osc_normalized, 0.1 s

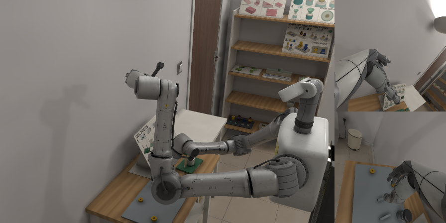R 635 -63 148, -1 -1 -100, 62 78 -1, 39, tips 14 23 134, 26 78 136, 7 79 135, -11 43 71. L 651 110 767, -4 -89 -45, -98 13 -16, 104, tips 9 10 133, 25 -112 135, 7 -113 135, -11 -113 131. Base. Camera 101 1242 1252, 34 -83 -44, -92 -39 3

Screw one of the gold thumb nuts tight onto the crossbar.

[0.000, 0.124, -0.077, 0.003, 0.002, 0.096, 0.25, 0.000, 0.000, 0.000, 0.000, 0.000, 0.000, 0.000, 0.000, 0.000, 0.000, 0.000, 0.000, 0.000, 0.000, 0.000, 0.000, 0.000, 0.000, -1.00, 0.000, 0.000, 0.000, 0.000, 0.000, 0.000, 0.000, 0.000, 0.000, 0.000, 0.000, 0.000, 0.000, 0.000, 0.000]
